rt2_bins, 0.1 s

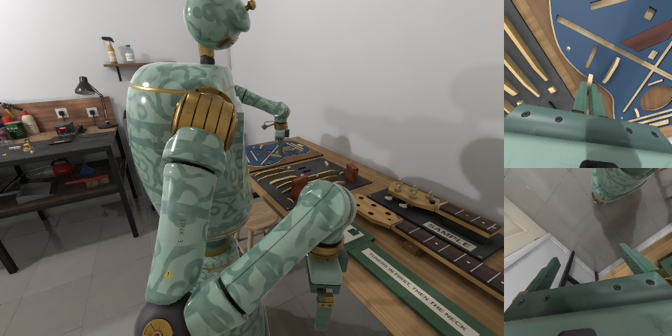R 242 -361 86, -1 1 -100, 18 98 1, 110. L 349 482 68, 0 0 -100, 30 95 0, 6. Base. Camera 101 -662 511, 7 90 -42, 99 -10 -4

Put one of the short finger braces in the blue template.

0 128 128 128 128 128 128 0 119 130 125 128 128 118 255 128 128 128
